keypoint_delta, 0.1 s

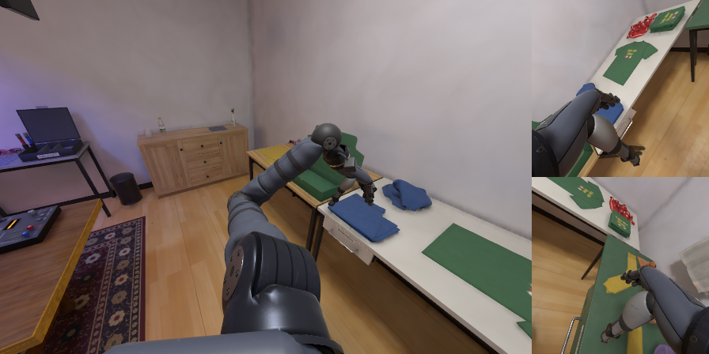R 371 445 -356, 1 100 0, 97 -1 24, 96, tips 15 -12 123, 21 106 124, 4 106 125, -13 107 122, -28 104 102. L 258 331 425, 0 100 0, -100 0 -7, 96, tips 15 12 123, 21 -106 124, 4 -106 125, -13 -107 122, -28 -104 102. Base. Head 86 30. Camera 1489, 0 50 87, 100 0 0

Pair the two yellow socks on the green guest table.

R504501500499501501499501501t500500500r500500500 L504501500500500501500501501 B529500500 E500500
